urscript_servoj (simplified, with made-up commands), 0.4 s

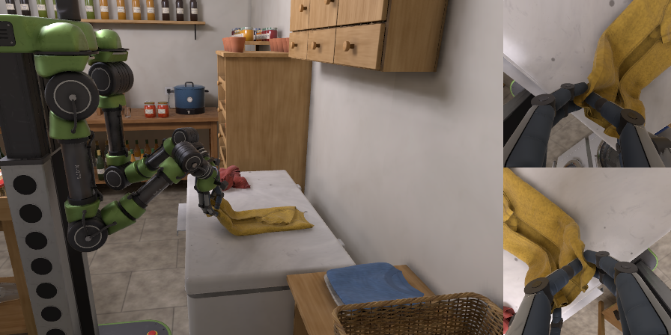R joints -16 -8 135 21 -84 154, 429 -79 950, 13 6 -99, -68 -72 -13, 0, tips 0 -13 145, 12 3 147, -12 6 147. L joints -26 -6 134 11 -81 164, 421 32 950, 13 -5 -99, 71 -69 13, 0, tips 0 5 143, 12 -8 147, -12 -12 142. Torso joints 617. Base. Camera 389 -1193 1484, 14 94 -32, 99 -15 1
right: servoj([-0.2752, -0.1342, 2.3610, 0.3582, -1.4622, 2.6872])
right: rq_move(255)
right: set_thumb([0.000, -0.013, 0.145])
right: set_index([0.012, 0.003, 0.147])
right: set_middle([-0.012, 0.006, 0.147])
left: servoj([-0.4571, -0.1087, 2.3396, 0.1935, -1.4196, 2.8610])
left: rq_move(255)
left: set_thumb([0.000, 0.005, 0.143])
left: set_index([0.012, -0.008, 0.147])
left: set_middle([-0.012, -0.012, 0.142])
set_torso([0.617])
set_base([0.000, 0.000, 0.0000])

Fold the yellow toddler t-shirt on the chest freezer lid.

right: servoj([-0.2596, -0.0364, 2.3537, 0.3613, -1.5132, 2.6866])
right: set_thumb([0.000, 0.017, 0.129])
right: set_index([0.012, -0.021, 0.134])
right: set_middle([-0.012, -0.017, 0.135])
left: servoj([-0.4240, -0.0175, 2.3393, 0.1975, -1.4767, 2.8386])
left: set_thumb([0.000, -0.019, 0.128])
left: set_index([0.012, 0.017, 0.134])
left: set_middle([-0.012, -0.007, 0.140])
set_base([0.000, 0.000, -0.0001])
